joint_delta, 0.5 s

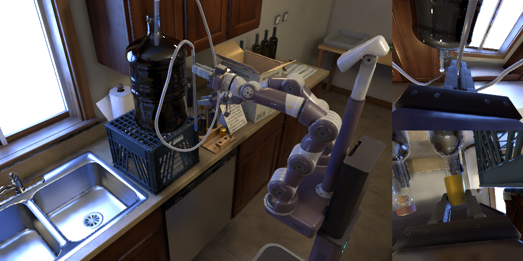R joints -14 22 16 85 0 -13 0, 683 -33 1186, 91 23 -34, -24 97 0, 35. L joints 12 -18 -9 111 -16 -4 16, 448 269 1541, 97 19 17, -19 98 -1, 9. Torso joints 709. Base. Camera -273 1071 2012, 55 -61 -57, -74 -67 -1

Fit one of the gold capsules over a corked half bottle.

R500496502505499497500519 L500500500500500500500491 B500500500
